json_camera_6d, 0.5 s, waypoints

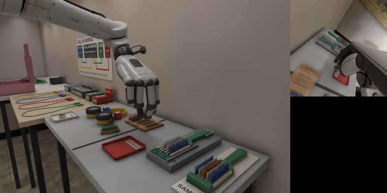R -6 55 613, 0 97 26, 62 21 -76, 9, tips 21 52 176, 34 82 178, 9 82 178, -14 57 94, -30 56 84. Camera 285, -2 -98 -22
{"arm": {"position": [-0.006, 0.055, 0.613], "rotation": [0.784, -0.158, 0.601, 0.621, 0.205, -0.756], "gripper": 0.009, "thumb": [0.021, 0.052, 0.176], "index": [0.034, 0.082, 0.178], "middle": [0.009, 0.082, 0.178], "ring": [-0.014, 0.057, 0.094], "little": [-0.030, 0.056, 0.084]}}

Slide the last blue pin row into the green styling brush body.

{"arm": {"position": [-0.036, 0.046, 0.759], "rotation": [0.790, -0.159, 0.592, 0.612, 0.168, -0.772], "gripper": 0.008, "thumb": [0.021, 0.051, 0.177], "index": [0.034, 0.081, 0.178], "middle": [0.009, 0.081, 0.178], "ring": [-0.014, 0.057, 0.094], "little": [-0.030, 0.056, 0.084]}}
